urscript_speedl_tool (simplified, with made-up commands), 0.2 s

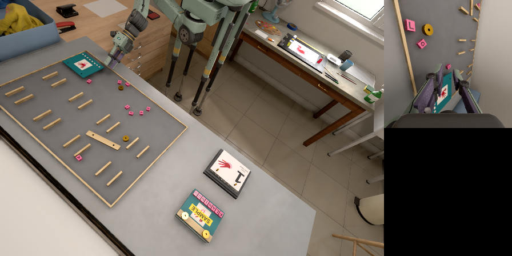R -238 678 777, -45 63 -63, -37 -78 -51, 22. Base. Camera 1554, 21 80 55, 97 -26 0

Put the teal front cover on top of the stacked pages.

speedl(in_tool([-0.218, -0.072, -0.068, 0.10, 0.02, 0.01]), a=5)
rq_move(208)
set_base([0.000, 0.000, 0.00])
